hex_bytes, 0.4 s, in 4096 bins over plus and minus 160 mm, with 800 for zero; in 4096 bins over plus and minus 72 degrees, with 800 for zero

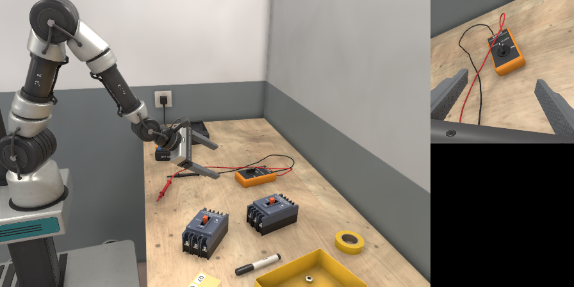R -1 509 1026, 73 57 37, 4 51 -86, 105. Camera 617, 0 40 92, 100 0 0

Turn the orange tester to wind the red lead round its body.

7BF8579DB7EF84E5612DB
